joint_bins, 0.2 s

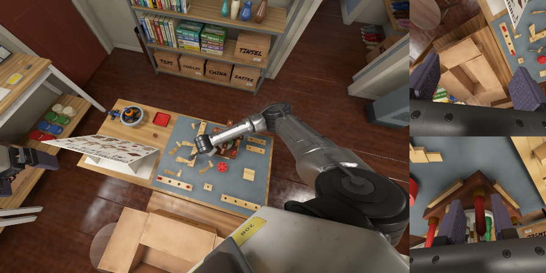R joints 45 37 -89 107 42 -91 -24, 378 -188 84, 4 -26 -96, 99 16 -1, 36. L joints 104 57 -91 111 101 -98 55, 475 287 502, 0 0 -100, 0 -100 0, 94. Torso joints 669. Base. Head -35 68. Camera 207 -33 833, 31 -22 -93, -57 -82 0

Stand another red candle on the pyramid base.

131 128 130 136 132 120 131 98 128 128 128 128 128 128 128 255 128 128 128 128 128 128
